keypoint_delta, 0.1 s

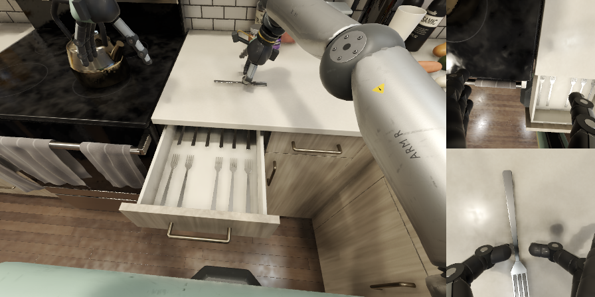R 74 408 631, -34 93 14, 13 -10 99, 20, tips 0 -20 129, 23 99 132, 0 17 130, -23 99 132. L -266 258 488, 0 100 0, 100 0 -9, 126, tips 0 76 145, 23 -74 147, 0 -74 147, -23 -74 147. Camera 572, 0 79 61, 100 0 0

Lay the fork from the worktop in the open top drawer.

R502505497501499504499500495t500500499i500504497m500500500r500504497 L500500500500500500500500500
